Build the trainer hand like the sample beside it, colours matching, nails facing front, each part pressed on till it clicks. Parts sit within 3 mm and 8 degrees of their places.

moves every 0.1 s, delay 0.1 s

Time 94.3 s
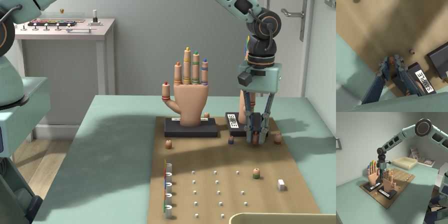C521 R557631541500600500406500535016e484513527

R497456502500497500500
R495451503500494501500
R492449504500491501500
R490450505500489501500
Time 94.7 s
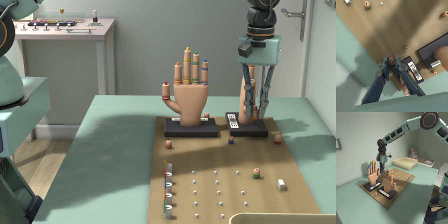C521 R555612542500600500404500530016e478503525

R487453507500485500500
R486459508500483500500
R485465507499482501500
R484471508499483501500
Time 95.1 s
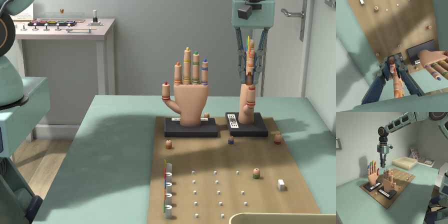C521 R550592545500600500400500509016e470492522

R484475508500483500500
R484478508500482500500
R484481508500482501500
R485484508500482501500
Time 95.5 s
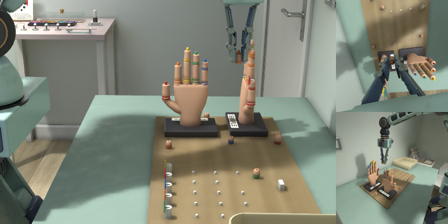C521 R544581548500600499401500485016e463486520

R485487507500482500500
R484488508500483500500
R484489508500483501500
R484491508500482501500
